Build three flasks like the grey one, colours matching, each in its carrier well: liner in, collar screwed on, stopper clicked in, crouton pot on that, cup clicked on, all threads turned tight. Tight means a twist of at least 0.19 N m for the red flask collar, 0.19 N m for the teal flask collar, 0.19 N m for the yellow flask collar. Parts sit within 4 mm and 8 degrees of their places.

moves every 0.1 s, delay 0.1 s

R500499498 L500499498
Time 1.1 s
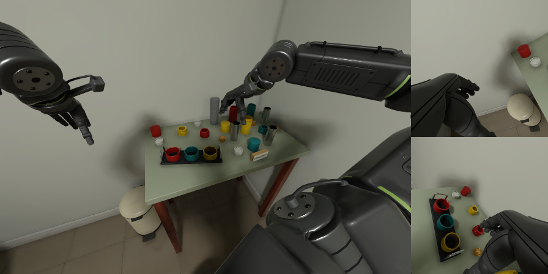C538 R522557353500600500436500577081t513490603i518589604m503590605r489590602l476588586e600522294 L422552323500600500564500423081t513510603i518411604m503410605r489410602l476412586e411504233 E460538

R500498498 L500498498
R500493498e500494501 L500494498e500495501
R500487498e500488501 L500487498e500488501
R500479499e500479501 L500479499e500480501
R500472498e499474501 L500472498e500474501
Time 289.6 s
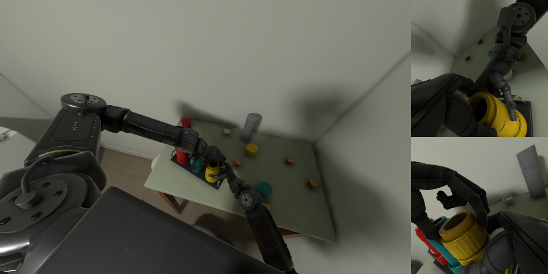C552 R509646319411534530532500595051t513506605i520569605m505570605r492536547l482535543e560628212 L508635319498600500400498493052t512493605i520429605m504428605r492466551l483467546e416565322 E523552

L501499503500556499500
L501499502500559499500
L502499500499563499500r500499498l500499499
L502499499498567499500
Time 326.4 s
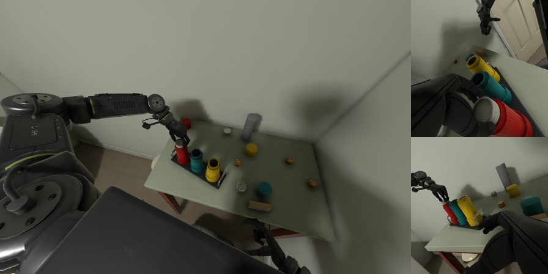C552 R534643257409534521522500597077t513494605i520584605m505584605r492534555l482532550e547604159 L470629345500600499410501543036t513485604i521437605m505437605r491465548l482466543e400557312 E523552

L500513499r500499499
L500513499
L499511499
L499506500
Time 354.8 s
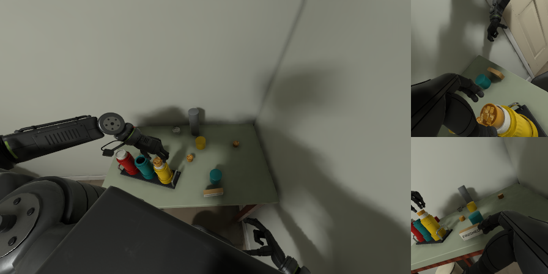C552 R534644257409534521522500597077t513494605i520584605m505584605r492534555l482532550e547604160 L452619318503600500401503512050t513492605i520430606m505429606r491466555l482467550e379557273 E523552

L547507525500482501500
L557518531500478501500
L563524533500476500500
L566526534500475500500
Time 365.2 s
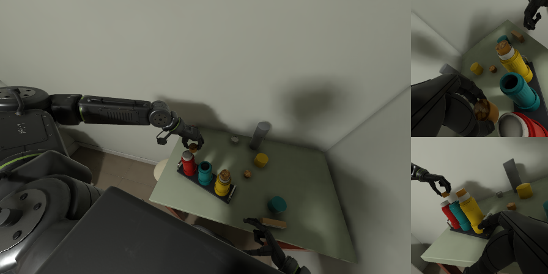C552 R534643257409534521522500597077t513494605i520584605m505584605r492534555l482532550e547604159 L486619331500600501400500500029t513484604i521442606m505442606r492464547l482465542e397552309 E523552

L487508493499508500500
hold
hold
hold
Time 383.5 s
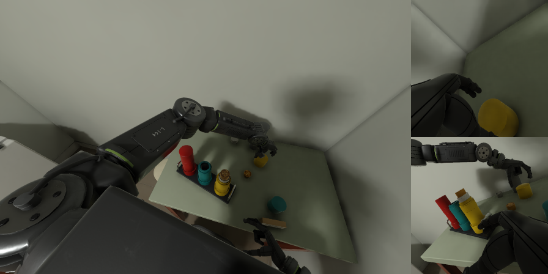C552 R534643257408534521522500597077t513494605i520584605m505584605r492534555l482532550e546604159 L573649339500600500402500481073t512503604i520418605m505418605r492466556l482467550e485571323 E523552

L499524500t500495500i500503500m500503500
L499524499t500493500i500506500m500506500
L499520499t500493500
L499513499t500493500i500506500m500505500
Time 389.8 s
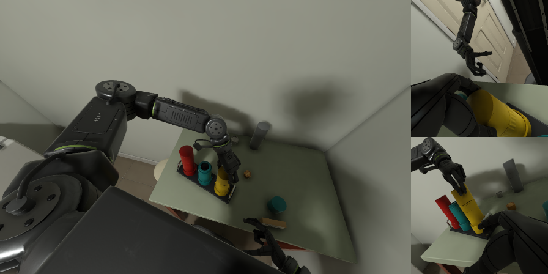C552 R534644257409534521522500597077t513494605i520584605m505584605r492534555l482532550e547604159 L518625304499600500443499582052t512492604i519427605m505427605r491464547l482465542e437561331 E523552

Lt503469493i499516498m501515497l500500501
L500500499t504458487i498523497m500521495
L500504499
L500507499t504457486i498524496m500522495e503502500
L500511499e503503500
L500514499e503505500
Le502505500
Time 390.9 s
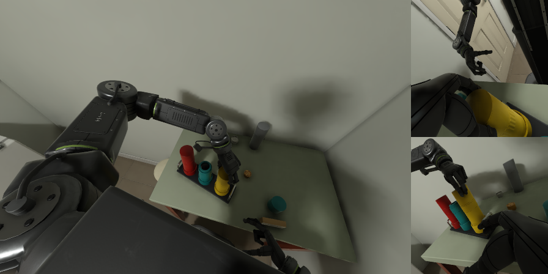C552 R534644257409534521522500597077t513494605i520584605m505584605r492534555l482532550e547604160 L519626305499600500443500582051t512492604i520429605m505428604r491464547l481465543e438561332 E523552

L500493500
L500493499
hold
hold
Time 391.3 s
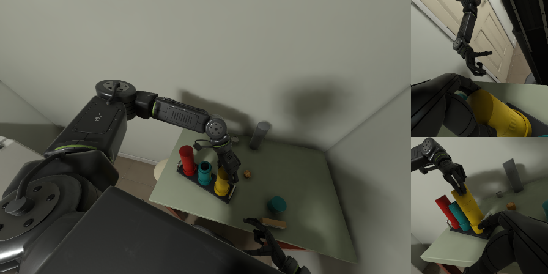C552 R534643257408534521522500597077t513494605i520584605m505584605r492534555l482532550e547604159 L519625304499600500443500582051t512492605i520429605m505428605r491464547l481465543e438560331 E523552

L499497499
hold
hold
hold
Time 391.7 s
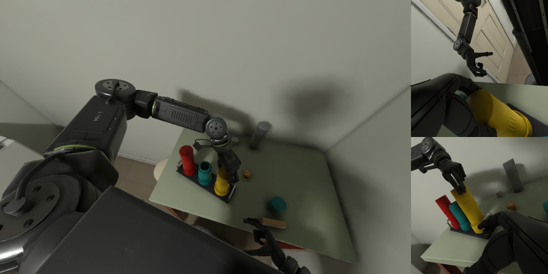C552 R534643257409534521522500597077t513494605i520584605m505584605r492534555l482532550e547604159 L519624304499600500443500582051t512492605i520429605m505428605r491464547l481465543e438560331 E523552

L499502499
L499504499t503466491i498517498m500516496
Lt501488499i499506500m500506499
L500502499501501500500t500501500i500499500m500499500
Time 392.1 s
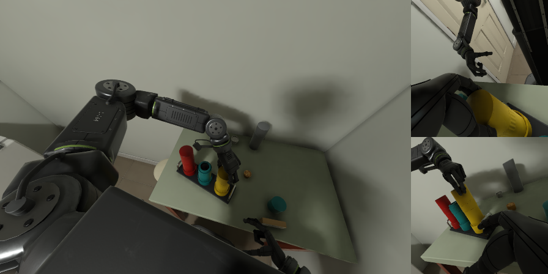C552 R534643257409534521522500597077t513494605i520584605m505584605r492534555l482532550e547604159 L518625304499600500443500582051t512492605i520429605m505428605r491464547l481465543e437560331 E523552

Lt500501500i500499500m500499500
Lt500501500i500498500m500498500
Lt500501500i500498500m500498500
Lt500505499i500495500m500495500r500501501l500501501
Lt500510499i500490500m500490500r500500503
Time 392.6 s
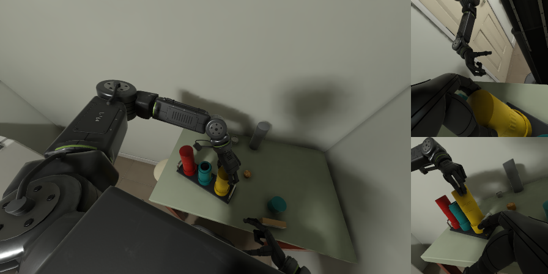C552 R534643257409534521522500597077t513494605i520584605m505584605r492534555l482532550e547604159 L519625304499600500444499583057t512495604i521426605m505425605r491464547l481465543e438561331 E523552

Lt501509500m500490500r500501504l500501502
Lt501505500i499496500m500495500l501502503
Li499501500m500501500r500502504l501501504
L499498499t500499500r500501504
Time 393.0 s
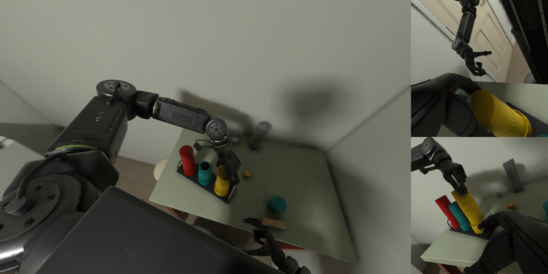C552 R534644257409534521522500597077t513494605i520584605m505584605r492534555l482532550e547604159 L519625304499600500444499583077t512505604i520416605m505415605r491465551l481466545e438561331 E523552

L499488499500499500500r500501503l500500502
L500476501
L502467506500495500500r500500501l500500501e495481501
L504466512500491500500
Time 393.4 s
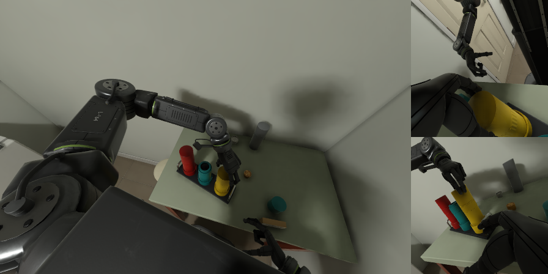C552 R534644257408534521522500597077t513494605i520584605m505584605r492534555l482532550e547604159 L519623304499600500443499582074t513504604i520418605m505418605r492466555l482467549e437560331 E523552

L507477520500485500500l501500501
L510492528500480500500t500495500i500503500m500503500
L512507534500476500500t500493500i500505500m500505500
L513516537500474500500t500493500i500505500m500505500
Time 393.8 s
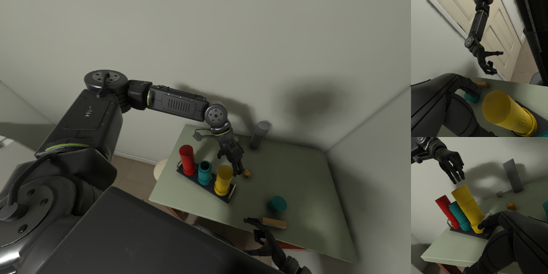C552 R534642257409534521522500597077t513494605i520584605m505584605r492534555l482532550e547604159 L520614309499600500433499575072t513503604i520419605m505418605r492466555l482467550e436554331 E523552

L514520538500473499500i500504500m500505500
L514522538500473499500t500491500i500504500m500504500e503506500
L514522539501473499500t500499500i500502500m500502500e507504501
L514523539501473499500
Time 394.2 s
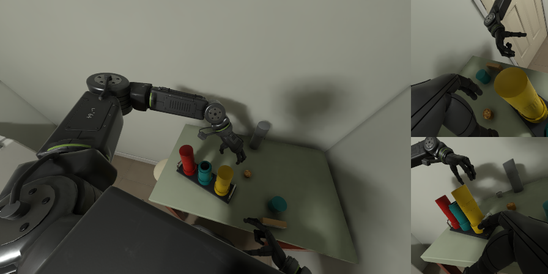C552 R534643257409534521523500597077t513494605i520584605m505584605r492534555l482532550e547604159 L525619321499600499416499554058t513495604i520425605m505425605r492466555l482467550e436556331 E523552

L513524539501473500500
L514523539501473500500
L514523539501473500500
L514523539501472499500
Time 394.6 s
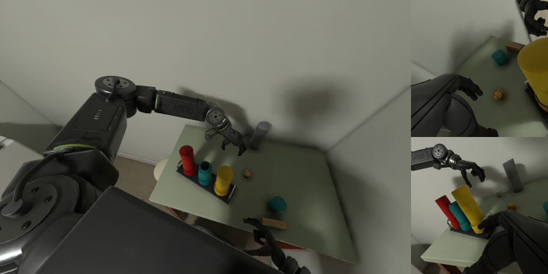C552 R534643257409534521523500597077t513494605i520584605m505584605r492534555l482532550e547604159 L529627333499600499404499528057t513495604i520426605m505425605r492466555l482467550e439559332 E523552

L514523539501472499500e518503502
L513523539501472499500
L514522539501473500500
L514523539501473500500
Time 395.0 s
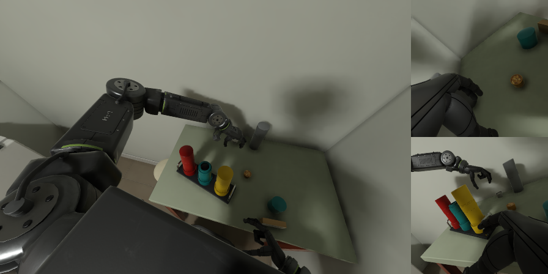C552 R534643257409534521522500597077t513494605i520584605m505584605r492534555l482532550e547604159 L533634345500600499400500500057t513495604i520426605m505425605r492466555l482467550e444560332 E523552

L514523539502473500500
L514523539502473500500
L514523539502473499500
L514523539501473499500
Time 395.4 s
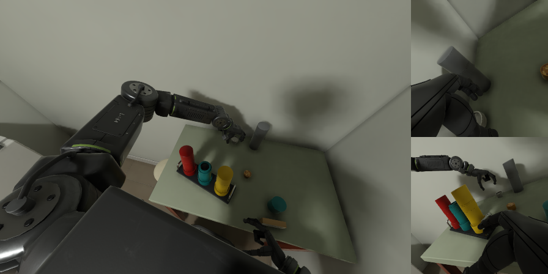C552 R534643257409534521523500597077t513494605i520584605m505584605r492534555l482532550e547604159 L537641357499600499404499472057t513495604i520426605m505425605r492466555l482467550e452563332 E523552

L514524538501473499500e534519493
L513524537501474500500
L511525530501478500500
L508524522501484500500
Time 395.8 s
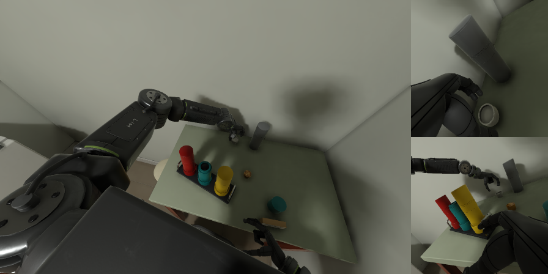C552 R534644257409534521523500597077t513494605i520584605m505584605r492534555l482532550e547604159 L542649369500600499415500447057t513495604i520426605m505425605r492466555l482467550e462569331 E523552

L505518513501490500500
L502511506
hold
hold
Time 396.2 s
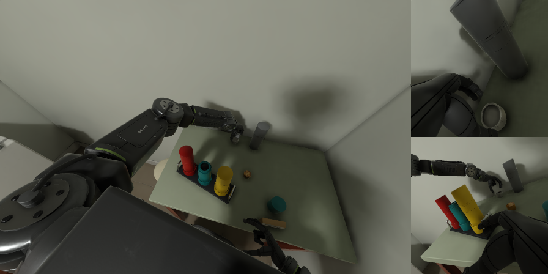C552 R534644256409534521523500597077t513494605i520584605m505584605r492534555l482532550e546604159 L544654374500600499423500436057t513495604i520426605m505425605r492466555l482467550e469574328 E523552

hold
hold
L500507499
L500514500t500496500i500503500m500503500
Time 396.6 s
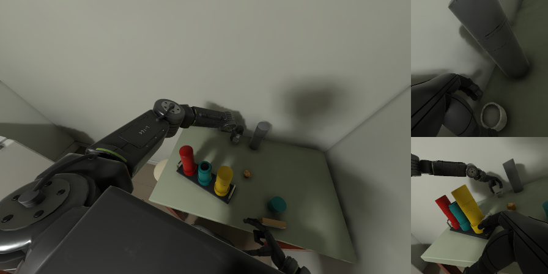C552 R534644257408534521522500597077t513494605i520584605m505584605r492534555l482532550e546604159 L544655375500600500424500435057t513495604i520426605m505425605r492466555l482467550e469575328 E523552

L499519500t500494500i500505500m500505500
L499520500t500494500i500505500m500505500
L499515499t500494500i500505500m500505500
Lt500495500i500505500m500505500
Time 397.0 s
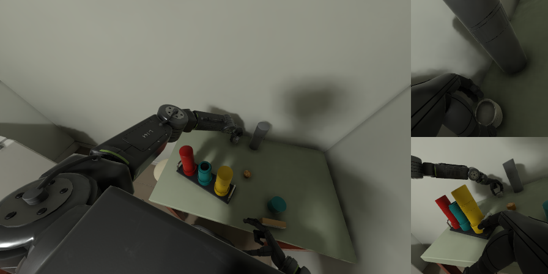C552 R534644257409534521522500597077t513494605i520584605m505584605r492534555l482532550e546604159 L544661375500600500424500435047t513490604i520431605m505430605r492466555l482467550e471578326 E523552

Li500505500m500505500
Lt500496500i500505500m500505500
Lt500501500i501500500m500501500
Lt500493500i500502500m500502500
Lt501486498i499505499m500505498r500500497l500500498
Lt501481497i499509499m500508498
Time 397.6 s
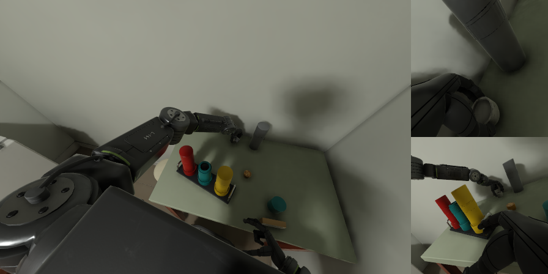C552 R534644257408534521522500597077t513494605i520584605m505584605r492534555l482532550e546604159 L544662375500600500424500435041t513488604i520434605m505434605r492466555l482467550e473580325 E523552

hold
Lt501482497i499510499m500510498r500500498l501500498
L499498498500501500500t501482496r500500498
L495491494500503500500r500500498l501500498
L491482488500506500500r500500498l500500498
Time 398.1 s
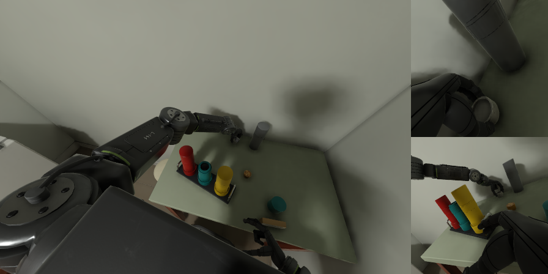C552 R534644257408534521522500597077t513494605i520584605m505584605r492534555l482532550e547604159 L544662375500600500424500435038t513485605i520435605m505435605r492466552l483467547e473580325 E523552

L482472477500512500500e461471518
L473465465500517500500i499510498r500500498l500500498e448464519
L466461456500521500500e439461516
L462460450500524500500e438461511
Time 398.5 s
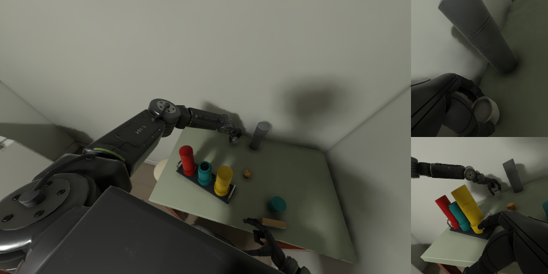C552 R534644256408534521522500597077t513494605i520584605m505584605r492534555l482532550e546604159 L540656370500600500418500442038t513485604i520435606m505435605r492466550l482467545e463573329 E523552

L461459448499525500500e442462506
L461459447499526500500t502481496r500499499l500499499e447461502
L461460446499526500500
L462460446499526500500
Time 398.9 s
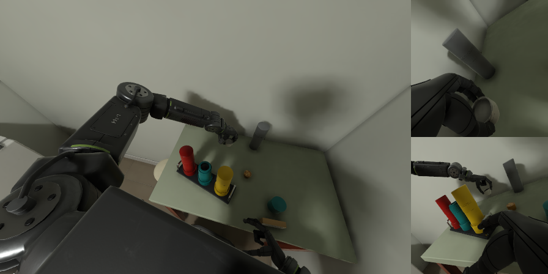C552 R534644257408534521522500597077t513494605i520584605m505584605r492534555l482532550e547604159 L529644356500600501407501464038t513486604i520436605m505435605r492466548l482467544e445562332 E523552

L462460446499526500500
L462460447499526501500
L462460447499526501500r500499499l500499500
L462460447499526501500
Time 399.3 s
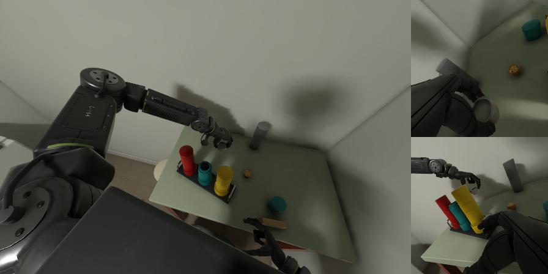C552 R534643257408534521522500597077t513494605i520584605m505584605r492534555l482532550e547604159 L518632341501600502401501490038t513486604i520436605m505435605r492466548l482466543e430552330 E523552

L462462447498526501500e455484479
L463467449498525501500e458489478
L468480455499522500500e467495481
L474495463499519500500
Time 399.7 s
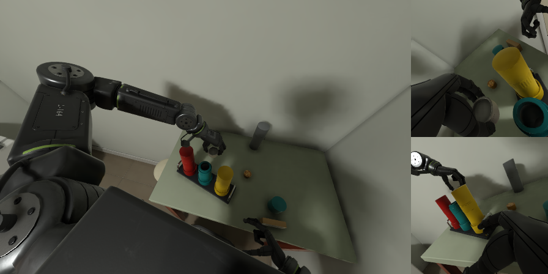C552 R534643257408534521522500597077t513494605i520584605m505584605r492534555l482532550e547604159 L508622328500600501401500513038t513486604i520436605m505435605r492465547l482465543e417546324 E523552

L483510474499513500500
L490519485
L495518492
hold
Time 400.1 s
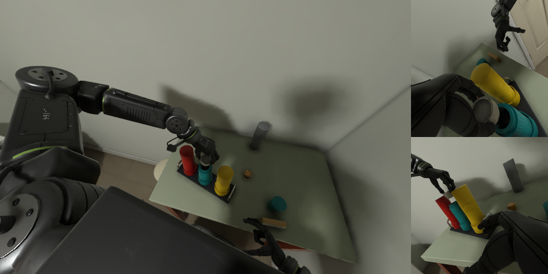C552 R534643257409534521522500597077t513494605i520584605m505584605r492534555l482532550e547604159 L500621317501600501405500532038t513486604i520436605m505435605r492465547l482465543e411547321 E523552

hold
hold
L500500499
hold
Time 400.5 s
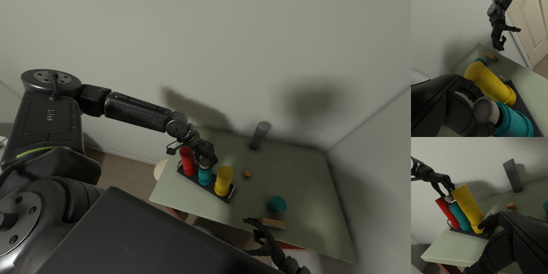C552 R534643257409534521522500597077t513494605i520584605m505584605r492534555l482532550e547604159 L499624316500600500405500532038t513486604i520436605m505435605r492465547l482465543e411549321 E523552

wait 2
L500502500500501501500
L500505500
L500508500
L500510499
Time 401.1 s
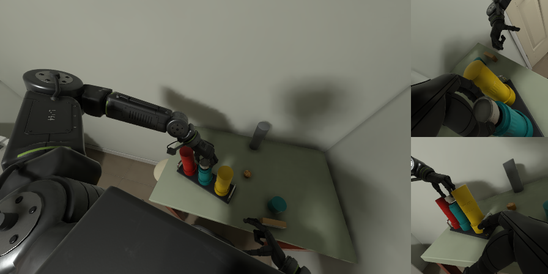C552 R534643257409534521522500597077t513494605i520584605m505584605r492534555l482532550e547604159 L499625316500600500406500533038t513486604i520436605m505435605r492465547l482465543e412549321 E523552

L500511499
L500510499
L500507499
hold
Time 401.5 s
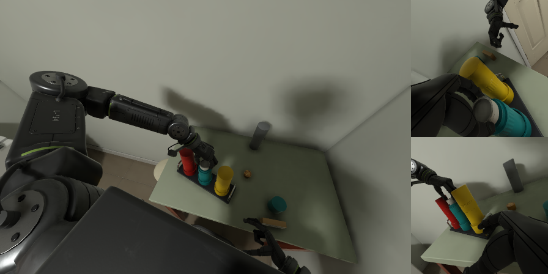C552 R534643257409534521522500597077t513494605i520584605m505584605r492534555l482532550e547604159 L499628316499600500406499533038t513486604i520436605m505435605r492465547l482465543e413550322 E523552

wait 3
Lt502471491i498515497m500514496
L500500499t504461484i498520494m500519493
L500503499t504460484i498521495m499520493r499499500
L500507499t504460483i498522494m499521492
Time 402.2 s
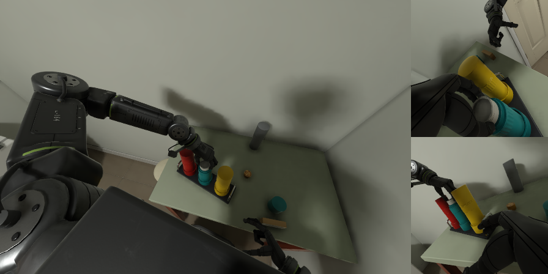C552 R534643257409534521522500597077t513494605i520584605m505584605r492534555l482532550e547604159 L499629316499600500406499533037t513485604i520436605m505436605r492465547l482465543e413551322 E523552

L500511499
L500513499i497522494
L500513500
L500511500
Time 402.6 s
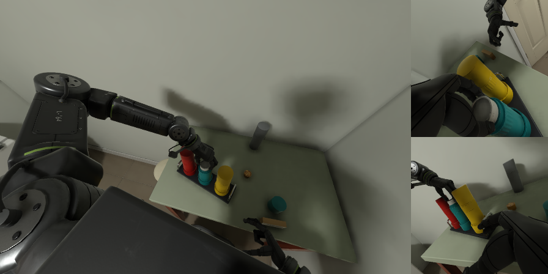C552 R534643257409534521522500597077t513494605i520584605m505584605r492534555l482532550e547604160 L500630317500600500406500533036t513485604i521437605m505436604r491464547l482465543e414552323 E523552

L499506500
L499501500
L499496500
L500493500
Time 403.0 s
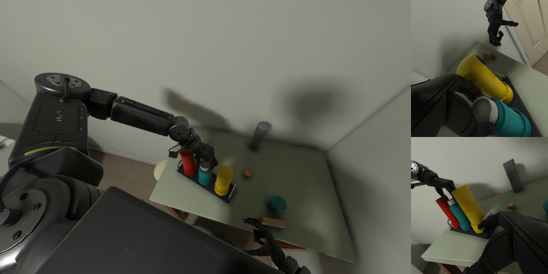C552 R534644257409534521522500597077t513494605i520584605m505584605r492534555l482532550e547604160 L500630317500600500406500533036t513485604i520437605m505437604r491464547l482465543e413552323 E523552

L500493500
hold
L500495499
hold
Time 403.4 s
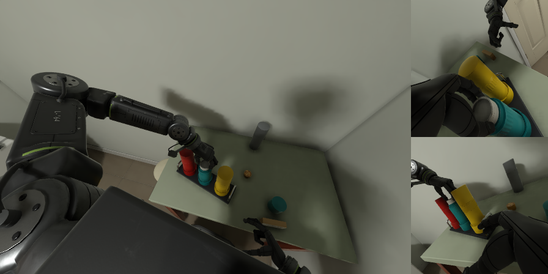C552 R534643257409534521522500597077t513494605i520584605m505584605r492534555l482532550e547604159 L499628316499600500406499533036t513485604i520437605m505437605r491464547l482465543e413551322 E523552

hold
hold
L500502499
L500505499t503468489i498516496m500516495
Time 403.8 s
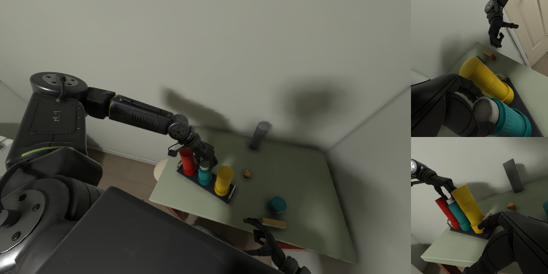C552 R534643257409534521522500597077t513494605i520584605m505584605r492534555l482532550e547604159 L499628316499600500406499533036t513485604i520437605m505437605r491464547l482465543e413551322 E523552

Lt501489498i499506499m500505499
Lt500501500i500499500m500499500
Lt500501500i500499500m500499500
Lt500501500i500498500m500498500
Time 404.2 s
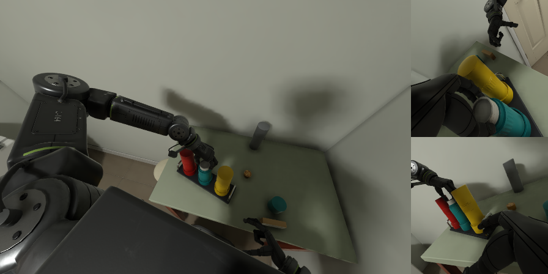C552 R534643257409534521522500597077t513494605i520584605m505584605r492534555l482532550e547604159 L499629316499600500406499533040t513488604i520435605m505435605r491464547l482465543e413552322 E523552

Lt500501500i500498500m500498500
Lt500505500i500494500m500494500r500501501l500500501
Lt500510500i500489500m500489500r500500503l500500502
Lt500508500i500492500m500492500r500500504l500501503
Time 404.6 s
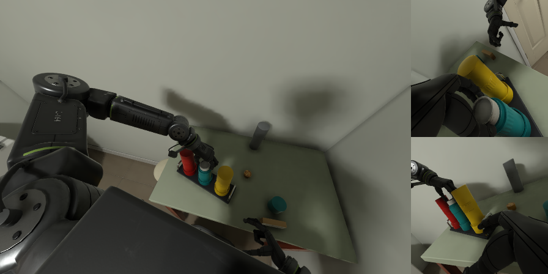C552 R534643257409534521522500597077t513494605i520584605m505584605r492534555l482532550e547604159 L499629316499600500406499533047t513491604i520431605m505431605r491464548l482465543e413552322 E523552

Lt500504500i500497500m501497500r500501503l501502505
Lr501503504
L500498499r500502503l500500502
L501489499t500499500r500501503l500500501
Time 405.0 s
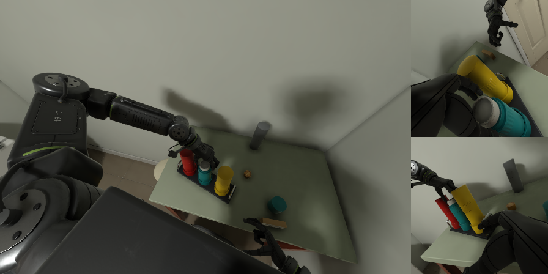C552 R534643257409534521522500597077t513494605i520584605m505584605r492534555l482532550e547604159 L499629316499600500406499533059t513497604i520425605m505425605r492466552l482467548e413552322 E523552

L503476499500501500500t500496500i500503500m500503500l500500502
L510462500500502500500t500494500l501501501
L520454500500504500500t501481499i499510500m499509499r500499499l501500499
L535461502500506500500t500495500i500503500m500502500r500499501l501500500e529482515
